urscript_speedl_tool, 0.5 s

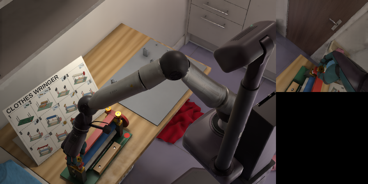R -226 1345 745, 0 100 1, -53 1 -85, 16, tips 15 31 123, 23 61 125, 7 63 125, -10 43 55, -22 42 51. Base. Camera 1534, 0 78 63, 100 0 0

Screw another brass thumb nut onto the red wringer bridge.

speedl(in_tool([0.001, 0.002, -0.005, -0.01, 0.00, 0.00]), a=5)
rq_move(252)
set_thumb([0.000, -0.002, 0.002])
set_index([0.001, 0.003, 0.000])
set_middle([-0.002, 0.001, 0.002])
set_ring([0.000, 0.000, 0.000])
set_little([0.000, 0.000, 0.000])
set_base([0.000, 0.000, 0.000])
